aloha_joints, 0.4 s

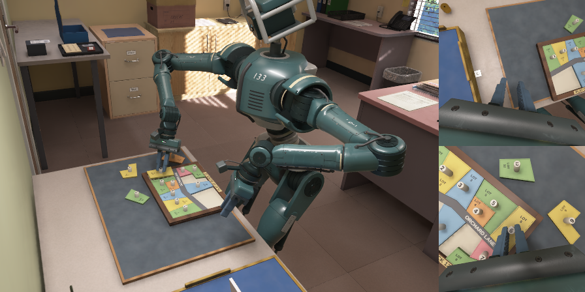R joints 86 46 -115 120 -124 52 34, 408 -125 59, 27 23 -94, 78 -62 7, 13. L joints 97 93 -110 136 -108 57 20, 360 306 157, 38 -20 -90, -46 -89 0, 24. Torso joints 372. Base. Camera 787 1065 838, -41 -78 -48, -89 45 4
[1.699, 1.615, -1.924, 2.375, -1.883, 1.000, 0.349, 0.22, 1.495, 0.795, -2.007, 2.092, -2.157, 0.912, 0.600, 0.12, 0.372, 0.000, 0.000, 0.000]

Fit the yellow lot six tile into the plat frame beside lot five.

[1.699, 1.615, -1.924, 2.375, -1.883, 1.000, 0.349, 0.22, 1.483, 0.787, -2.007, 2.089, -2.171, 0.912, 0.611, 0.06, 0.372, 0.000, 0.000, 0.000]
